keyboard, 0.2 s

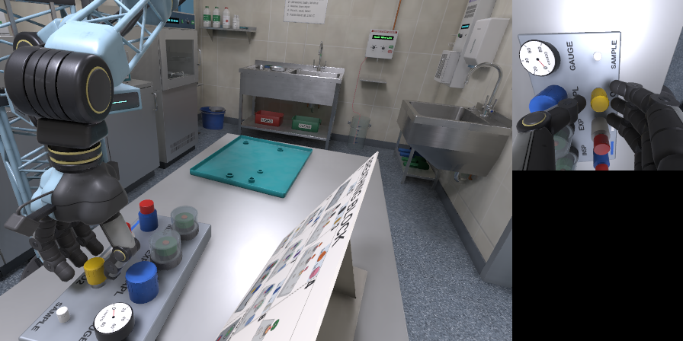R -237 348 352, -5 100 1, -96 -6 28, 39, tips 0 -31 176, 30 27 178, 0 31 178, -30 27 177. Base. Camera 439, 3 43 90, 100 -6 0

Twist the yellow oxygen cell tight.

> r7 q6 x2
